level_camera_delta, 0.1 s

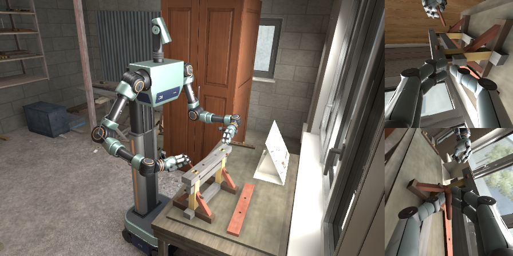R -12 700 1153, 80 18 57, 38 -89 -24, 6, tips 0 -13 145, 12 10 147, -12 10 147. L 218 676 1342, -39 26 -88, 14 97 22, 3, tips 0 10 146, 12 -10 147, -12 -10 146. Base. Camera 915, 1 40 92, 100 -3 0

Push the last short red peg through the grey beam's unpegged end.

R484491472486494492494t500511496i500492497m500491497 L500500500500500500499t500500500i500501500m500500500 B500500500
